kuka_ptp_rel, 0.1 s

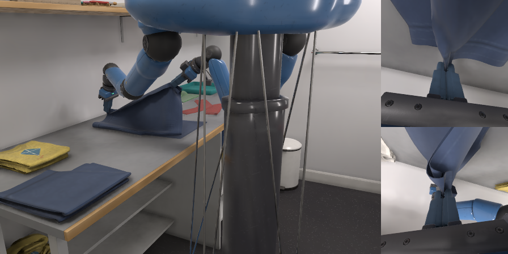R joints -30 20 132 15 -98 -36, 499 86 1034, 55 61 -57, -84 40 -37, 4. L joints 12 54 49 -4 -80 30, 781 384 873, 36 15 -92, -65 74 -13, 5. Torso joints 564. Base. Camera -937 409 1273, 92 -25 -29, -27 -96 -2

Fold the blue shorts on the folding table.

R: PTP_REL {A1 -0.02, A2 0.04, A3 -0.11, A4 -0.02, A5 0.04, A6 -0.01}
R: GRIP(1.2)
L: PTP_REL {A1 0.02, A2 0.11, A3 -0.29, A4 0.02, A5 0.15, A6 -0.01}
L: GRIP(0.0)
SET_base({forward 3.0, left -3.1, turn_left 0.02})
